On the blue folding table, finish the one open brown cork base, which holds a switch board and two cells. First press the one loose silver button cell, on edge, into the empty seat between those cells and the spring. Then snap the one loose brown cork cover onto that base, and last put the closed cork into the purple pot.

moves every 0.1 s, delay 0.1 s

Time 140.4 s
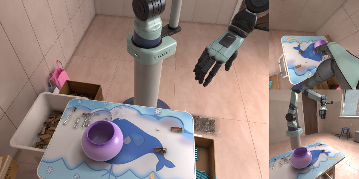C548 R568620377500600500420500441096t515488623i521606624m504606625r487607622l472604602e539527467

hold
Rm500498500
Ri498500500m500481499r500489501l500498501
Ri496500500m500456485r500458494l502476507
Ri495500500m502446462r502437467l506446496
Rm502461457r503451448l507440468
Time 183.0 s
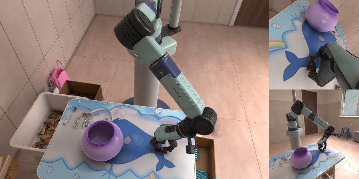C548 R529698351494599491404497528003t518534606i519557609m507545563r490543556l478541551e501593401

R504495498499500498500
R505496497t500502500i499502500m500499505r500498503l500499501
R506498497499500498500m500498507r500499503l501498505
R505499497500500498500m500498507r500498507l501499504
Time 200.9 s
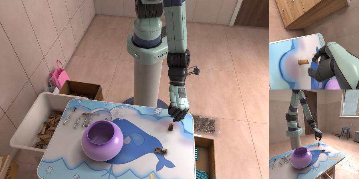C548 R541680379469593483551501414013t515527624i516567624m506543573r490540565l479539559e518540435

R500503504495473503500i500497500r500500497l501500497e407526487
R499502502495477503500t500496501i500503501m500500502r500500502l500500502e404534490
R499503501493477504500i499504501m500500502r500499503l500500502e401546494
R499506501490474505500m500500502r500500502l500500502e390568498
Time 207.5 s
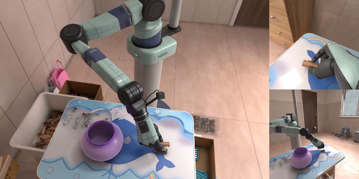C548 R527690351556583498495500400004t515533624i515560625m507545563r490542556l478542550e434637453

R496513496499510491500e500511507
R499511498e500504502
R500508499e500497498
R500505500
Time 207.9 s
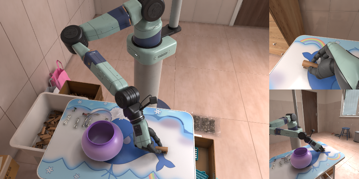C548 R526694349564576489483501401004t515533624i515560625m507545563r490542556l478542550e434639454

R500502500500500500500
hold
R500500500
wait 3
R500500501500501500500
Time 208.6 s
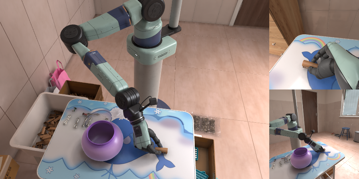C548 R526695349564576489483501401004t515533624i515560625m507545563r490542556l478542550e434639454

R500501502501501500500
R500502502501502500500
R500503501e500499499
R500504500e500495497
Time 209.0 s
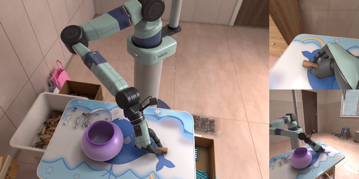C548 R526695350564576489481501402004t515533624i515560625m507545563r490542556l478542551e434640454

R500504500e499489495
R500504500e500490495
Re500494497
R500503500
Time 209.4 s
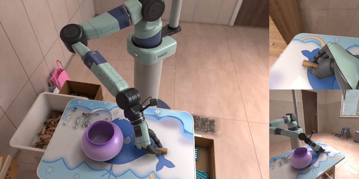C548 R526696350564576489481501402005t515533625i515560625m507545563r490542556l478542550e434637453

hold
hold
hold
hold
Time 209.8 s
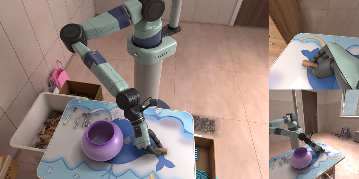C548 R526697350564576489481501402005t516533625i516561625m507545563r490542556l478542550e434637453

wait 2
R500500500
R500497500
R501493500
R500487500500500501500
R499480500500500503500
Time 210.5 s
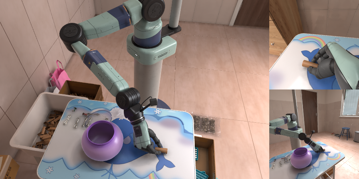C548 R526695350564576489481501402001t516536624i516558625m507545563r490542556l478542551e433635453

R495470500501501506500
R491462501502502510500i501497499r500501500
R487456501503503514500t499498502i500502502m499499512r500498510l501497509
R489467501502502512500t499499502i499502502
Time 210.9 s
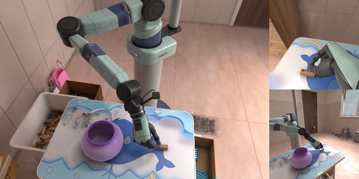C548 R523683350555583489479501402000t516540623i517554624m507544565r490542558l479540553e432623451

Rt499501501i499500501
Rt500504500i500496500
R500499500
Rt500501500i500498500
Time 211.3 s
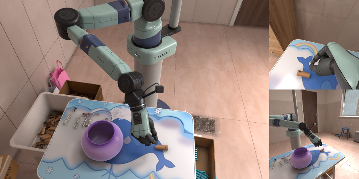C548 R521679350550586489478500402000t515541625i516554626m506544574r490540566l479539559e432617450

Rt500505498i501495498m500500499r500500499l500500499
Rt500506498m500500497r500500497l500501498
Rt500506498i501495498r500500498l500500498
R501502500500499499500t500499500i500502500m500500499
R502505501500498499500t500488500i499511500m500500502r500500502l500500501
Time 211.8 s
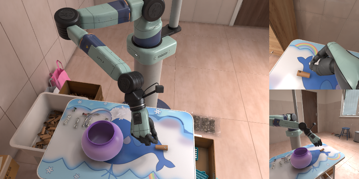C548 R521679350550586489478501402000t515542624i517553625m506544572r490540564l479539557e432617450

R503508502499497498500t500482500i498516500l500500502
R505511502499496497500r500500502
R505514502499495496500
R506515502499494495500
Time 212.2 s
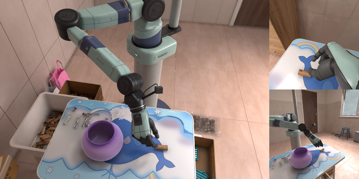C548 R523681351553584491482500402016t515525624i515568625m506544574r490540566l478539559e432620451

R506516503499494496500i500501500
R506516503499495496500
R506517503
R505517503500498498500
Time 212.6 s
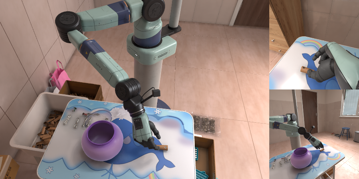C548 R525687352558581493489500401018t515524624i515570625m506544574r490540566l478539559e432623451

R505516502
R504514502
R503510501
R502507501
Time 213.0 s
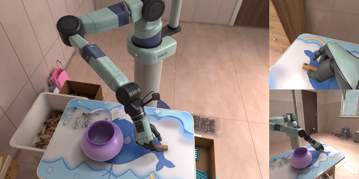C548 R526692353559581494490500401018t515524624i515570625m506544574r490540566l478539559e433627451

hold
hold
hold
R500501500
R500503500
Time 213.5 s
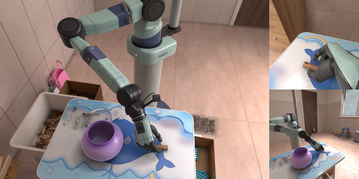C548 R527693353559581494490500401018t515524624i515570625m506544574r490540566l478539559e433628451

R500506500
R500508500
R500509500
R500508500
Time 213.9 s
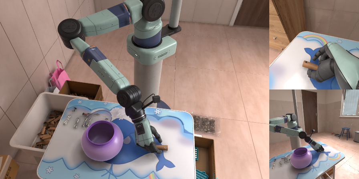C548 R527696353559581494490500401018t515524624i515570625m506544574r490540566l478539559e433630451

R500506500
hold
hold
hold
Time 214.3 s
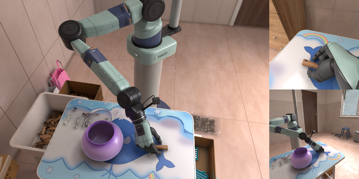C548 R527697353559581494490500401018t515524624i515570625m506544574r490540566l478539559e434631451

Rt500505500i500495500
hold
Rt500505500i500495500
Rt500504500i500495500
Rt500504500i500495500
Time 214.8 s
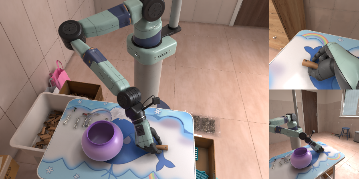C548 R527697353559581494490500401010t515529624i515564626m506544574r490540566l478539559e434631451

Rt500504500i501494500
Rt500500499i500498500
Rt500504499i501495498r500500499
Rt500509497i501491496m500500497r500500497l501500498
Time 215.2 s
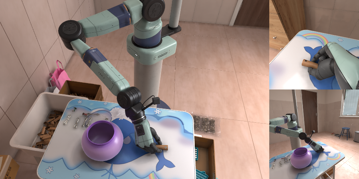C548 R527697353559581494490500401007t515530624i516561626m506544574r490540566l478539559e434631451

Rt501512497i502489496
Ri501491497m500500497r500500497l501501497
Rm500500497r500500497
Rm500500497r500500497l501500498
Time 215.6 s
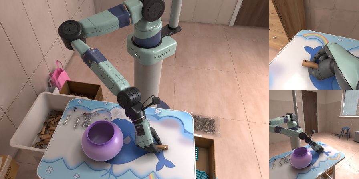C548 R527697353559581494490500401006t515531624i516560625m506544570r490540562l479540556e434631451

Rm500500497r500500497l500500498
Rm500500497r500500497l500500498
Rm500500497l500500498
Rm500500497r500501498l500501498
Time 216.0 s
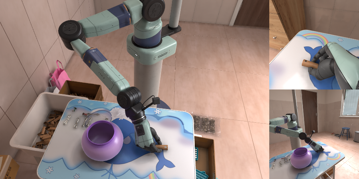C548 R527697353559581494490500401006t515531624i516560625m506544566r490540559l479540554e434631451

Rt502511497m500500497r500501498l500501498
hold
Rm500501498r499501499l500501499
Rl500501499
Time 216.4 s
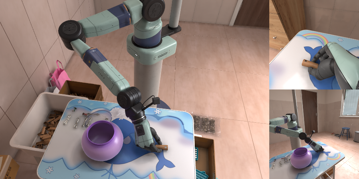C548 R527697353559581494490500401006t515531624i516560625m506545563r490541557l478541552e434631451

Rt501511497r500501499
Rr500502499
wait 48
Rt501512497
hold
hold
hold
